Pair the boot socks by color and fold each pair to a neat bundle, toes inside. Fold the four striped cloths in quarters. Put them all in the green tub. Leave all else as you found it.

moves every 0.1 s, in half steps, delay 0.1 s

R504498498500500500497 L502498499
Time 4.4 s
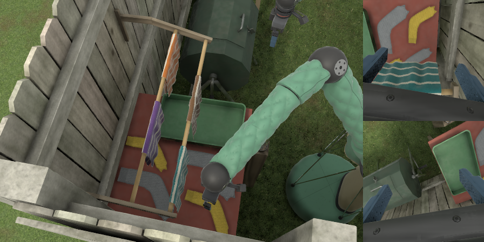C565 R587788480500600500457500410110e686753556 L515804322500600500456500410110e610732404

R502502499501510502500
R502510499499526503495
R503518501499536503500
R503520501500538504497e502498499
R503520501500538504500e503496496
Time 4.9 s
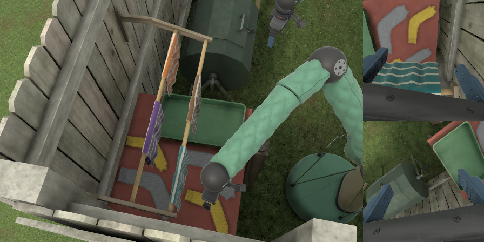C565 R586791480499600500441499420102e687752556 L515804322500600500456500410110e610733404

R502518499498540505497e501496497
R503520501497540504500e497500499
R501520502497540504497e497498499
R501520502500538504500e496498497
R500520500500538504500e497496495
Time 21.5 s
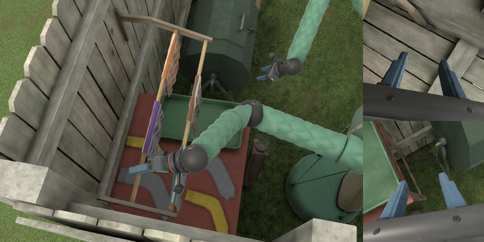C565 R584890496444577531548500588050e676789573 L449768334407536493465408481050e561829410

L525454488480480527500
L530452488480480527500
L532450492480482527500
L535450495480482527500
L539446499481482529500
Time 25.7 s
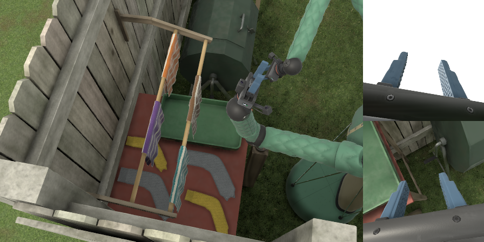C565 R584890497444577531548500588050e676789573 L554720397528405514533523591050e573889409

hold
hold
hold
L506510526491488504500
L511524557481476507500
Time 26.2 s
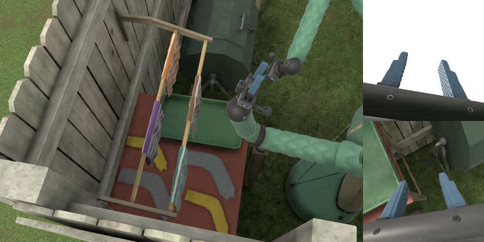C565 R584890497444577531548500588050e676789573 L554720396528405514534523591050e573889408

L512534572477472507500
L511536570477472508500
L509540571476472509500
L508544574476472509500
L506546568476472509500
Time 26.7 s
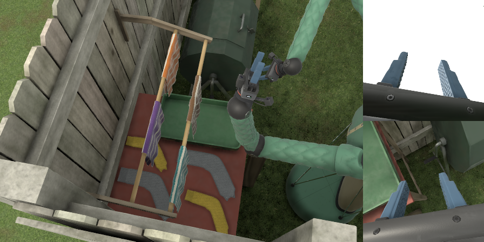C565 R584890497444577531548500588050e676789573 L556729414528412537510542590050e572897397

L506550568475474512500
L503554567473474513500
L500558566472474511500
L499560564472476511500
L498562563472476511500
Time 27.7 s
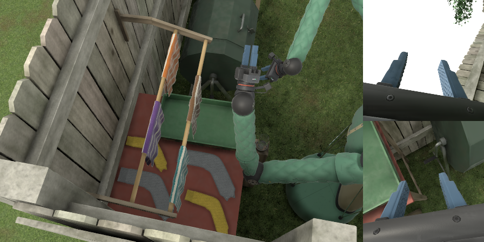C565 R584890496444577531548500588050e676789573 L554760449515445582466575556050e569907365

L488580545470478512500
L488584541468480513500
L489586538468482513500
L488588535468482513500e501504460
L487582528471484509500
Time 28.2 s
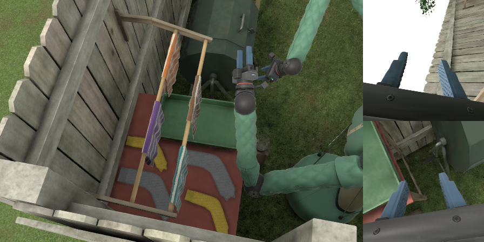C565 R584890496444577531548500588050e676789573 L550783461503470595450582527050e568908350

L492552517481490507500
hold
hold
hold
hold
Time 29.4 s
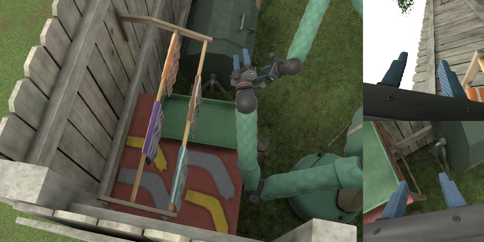C565 R584890496444577531548500588050e676789573 L548794465496484599444582511050e569908346

L487574515473486508500
L484594514468484511500
L485596511468484511500
L483596506467484509500
L483596501467484509500
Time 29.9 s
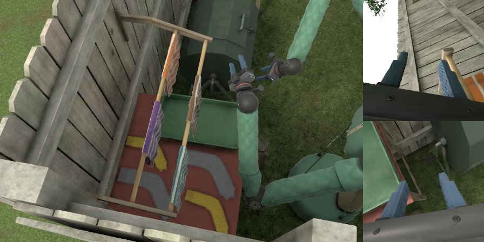C565 R584890496444577531548500588050e676789573 L545815469485506599439578486050e569907337

L483596497467484509500
L483596492465484510500
L485592487467484509500
L485590483467486509500
L487590477466486507500
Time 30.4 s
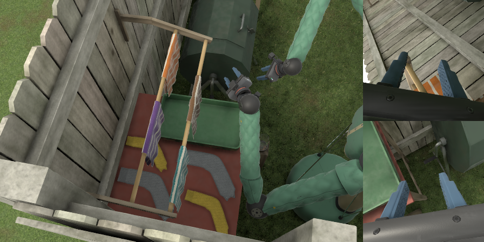C565 R584890496444577531548500588050e676789573 L540838467471531591437565458050e570906327

L487590473464486508500
L487590468464486508500
L487586464466486507500
L488586459465486505500
L489586454465486505500
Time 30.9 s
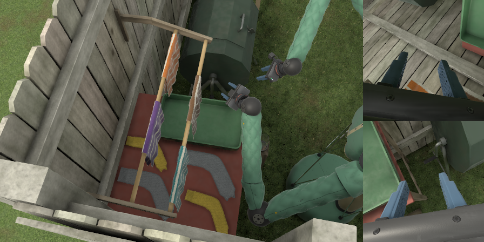C565 R584890496444577531548500588050e676789573 L536864459457556571441542431050e570904318

L492578451466486507500
L495578447465484505500
L496574444465484505500
L495572443465486505500
L498558448471488505500
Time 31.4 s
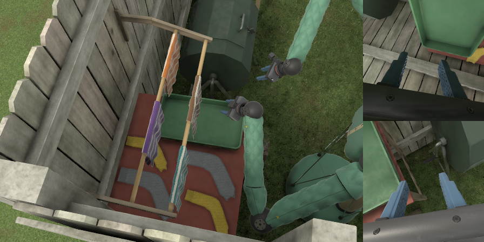C565 R584890496444577531548499588050e676789573 L534883447447570547449519416050e572902310

L500540462479492503500
L501520479487494501500
L501504493496498500500
hold
hold
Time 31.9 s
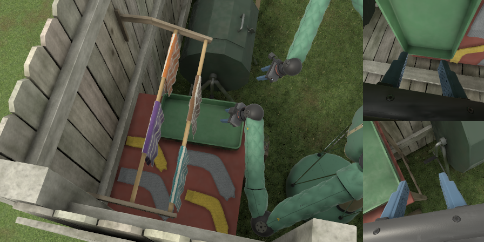C565 R584890496444577531548499588050e676789573 L533893439443576532455503411050e573901306

hold
hold
hold
L503498501
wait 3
L503496501e504512514
Le516540525
Le528562540
Le535572546
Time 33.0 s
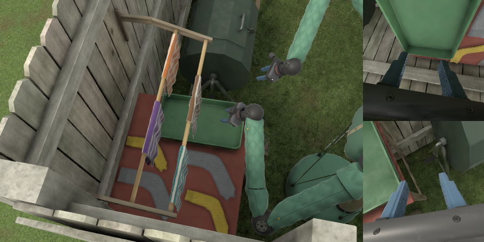C565 R584890496444577531548499588050e675789573 L533893439443576532455504411050e574904308

Le536570549
Le538568553
Le539566555
Le542564557
Le544562561
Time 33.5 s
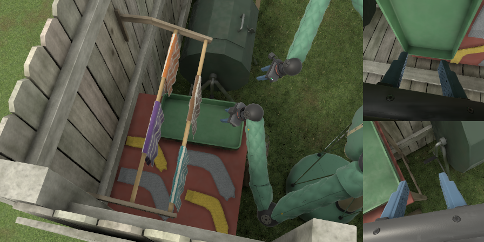C565 R584890496444577531548500588050e676789573 L533893439443576532454504411050e583922320

Le535546550
hold
hold
hold
Re495516503
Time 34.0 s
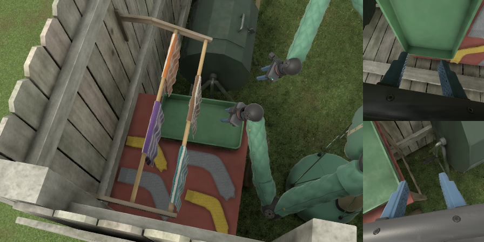C565 R584890496444577531548500588050e675789573 L533893439443576532455504411050e590931328

Re501540515
Re507562525
Re507572525 L502498499
Re507576523
Re505574520
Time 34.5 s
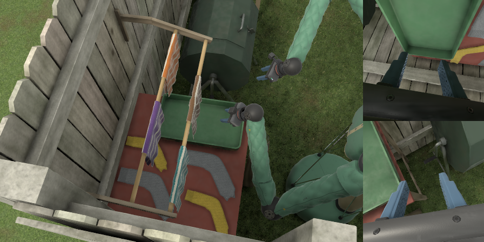C565 R584890496444577531548499588050e677799577 L533893439443576532455504411050e590931328

Re507574519
Re509572518
Re506574513
R501498497e506572513
Re504568509
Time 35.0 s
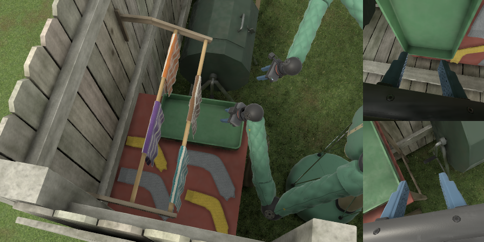C565 R584890496444577531548499588050e680816582 L533893439443576532455504411050e590931328

Re506568508
Re504572505
Re506570504 Le500502504
Re506566504
Re504566500
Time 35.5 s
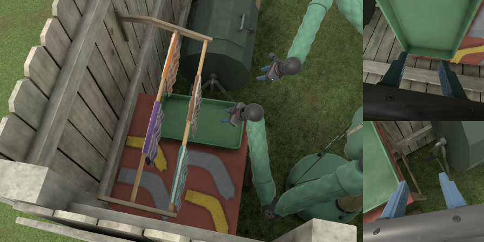C565 R584890496444577531548500588050e682833584 L533893439443576532455504411050e590931328

Re503570496
Re505570497
Re504568494
Re506568495
Re505570491
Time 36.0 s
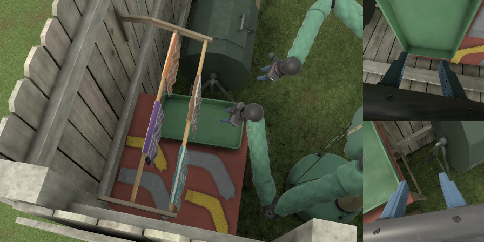C565 R584890496444577531548500588050e684850584 L533893439443576532455504411050e590931328

Re504568489
Re503566488
Re502564486
Re503568483
Re500562482
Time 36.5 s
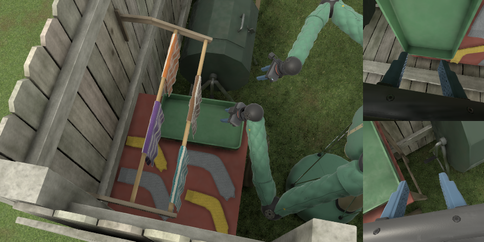C565 R584890497444577531548500588050e685866581 L533893439443576532455504411050e590931328

hold
hold
hold
hold
B500500501
B503498506
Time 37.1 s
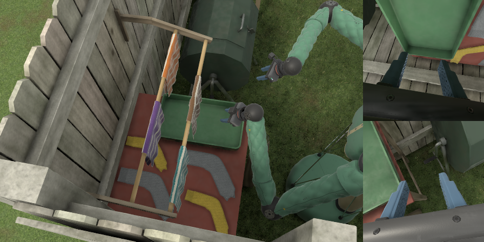C565 R584890496444577531548499588050e686874579 L533893439443576532455504411050e590931328

B508494515
B513490526
B518486536
B522483545
B526481553
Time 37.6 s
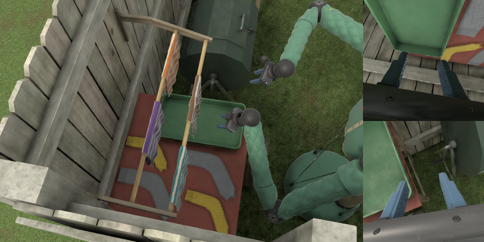C565 R572890491441577526540499592050e670874581 L526893430441576527462504407050e592931325

B531478561
B533476565
B535475570
B536475572
B538474574
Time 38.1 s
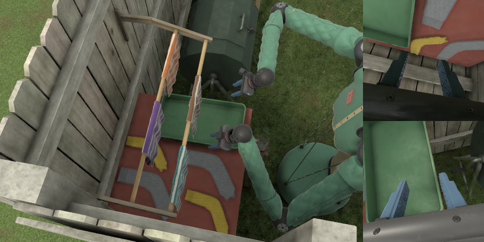C565 R547891474437577514521500598050e622873582 L515893405436576515482503402050e601931314

B536474572
B534476568
B532478563
B529479558
B524482549
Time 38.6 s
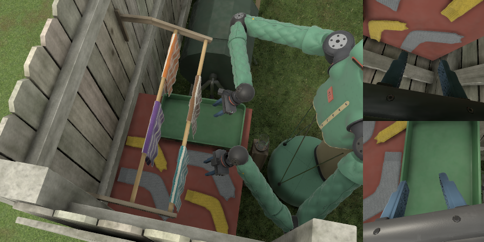C565 R519890443436577496494500600050e566873569 L507893368435576497509503400050e614931305

B521484543
B516488532
B511492522
B506496511
hold
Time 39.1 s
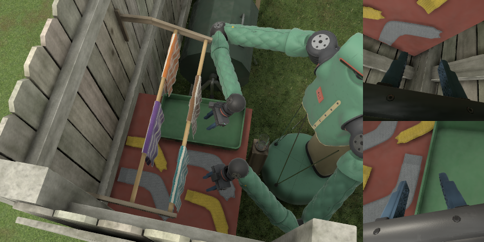C565 R510890427437577489481499598050e538873556 L507893351436576489521503402050e621931301

hold
hold
hold
hold
R500500500 L500500500
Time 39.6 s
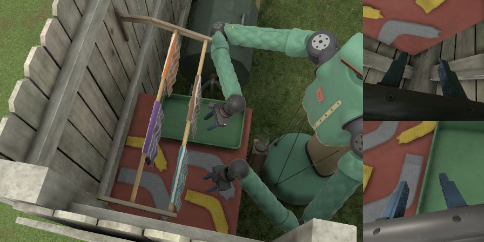C565 R510890427437577488481499598050e536873556 L507893351436576489521504402050e621931301

R503510501e499516498 L503510501e496512502
R504526500e499532498 L504526500e496530502
R504542500e499548498 L504542500e499546503
R502546499e501550497 L502546499e500548504
R502546499e501548497 L502546499e499544503
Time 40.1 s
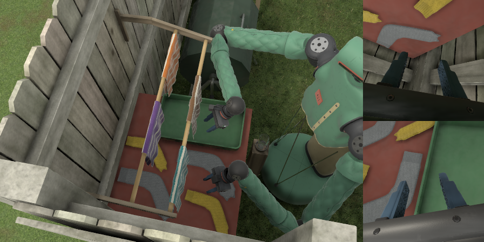C565 R510897427437577488481499598050e537879556 L507900351436576489521504402050e622937301

R502538499e499544498 L502538499e495542503
R503518501e498530496 L502520499e492528502
hold
L504496500
R504498498
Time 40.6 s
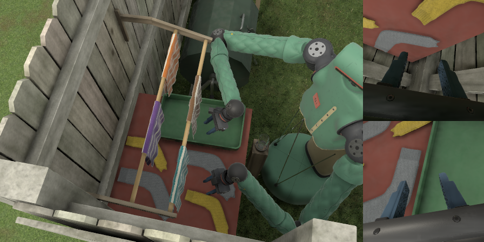C565 R510904427437577488481499598050e537887556 L507907351436576489521504402050e621945301

hold
hold
R489514501499500503500 L493512508499500498500
R471538500500500504500 L482536517498498496497
R456554501498502505500 L472550529500496496500
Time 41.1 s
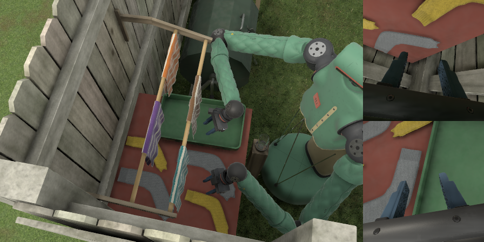C565 R509905427436576488481500598050e537888556 L507908351436576489521503402050e621945301

R446556499498502505497 L466554531499496494500
R443548500499502507500 L463550533499498494500
R440540499499500507500e504512500 L461546534499498494500
R436530499498500505500e501506497 L461542534500498496500
R427522499499502503500e496504491 L457538536500498496500
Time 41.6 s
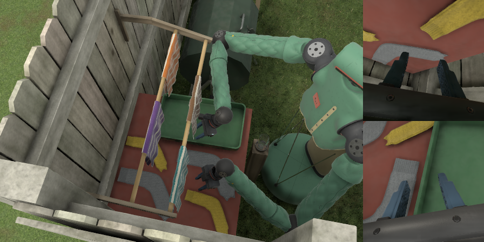C565 R493919427432573488483500598047e540893557 L496923360441580486524501403047e617948309

R420518500e493502486 L453532537499498494500
R414514501500502500500e490500483 L447528543499498494497
R403510501499502498497e485498478 L440526546500500496500
R399508501e483498473 L433524549503500496500
R396506500e481494469 L430522553502500495500
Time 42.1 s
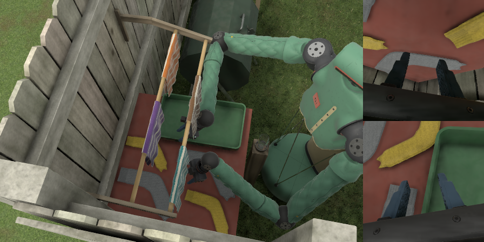C565 R469924427433573489484500599044e538892555 L481932371446583485526500403044e606948320

R396506500500502500500 L428518554502500495500
R395506503 L429518551502500495500
R397508502 L432516548
R400510503502500499500 L437516545501500497497
R404514503502502499497 L443516538502500495500
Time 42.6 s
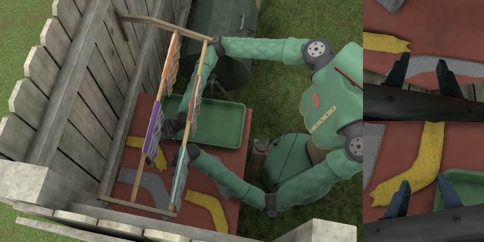C565 R441928427433574490486500599044e534891547 L461938384450585486526500403044e592943335

R410518502499502498500e477500447 L451516532
R416526504499500498500 L457516527
R418532505 L465516523
R423542505501500497497 L466514518
R429548505 L470514516
